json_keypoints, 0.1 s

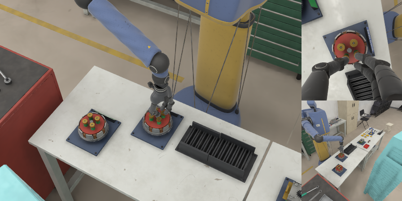R 624 125 143, -1 0 -100, -98 20 1, 14, tips 0 -19 177, 15 17 178, -15 17 178. Base. Camera 1534 888 1749, -46 -41 -79, -65 76 -3
{"arm": {"points": [624.9, 125.5, 263.1, 640.8, 121.6, 143.0, 607.4, 128.6, 143.2], "thumb": [0.0, -19.2, 176.7], "index": [15.2, 17.5, 178.0], "middle": [-15.2, 17.4, 178.4]}, "base": [0.0, 0.0, 0.000]}

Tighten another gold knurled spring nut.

{"arm": {"points": [630.5, 126.3, 262.8, 646.5, 130.0, 142.7, 613.0, 122.8, 142.9], "thumb": [0.0, -18.9, 176.8], "index": [15.2, 17.2, 178.1], "middle": [-15.2, 17.8, 178.2]}}
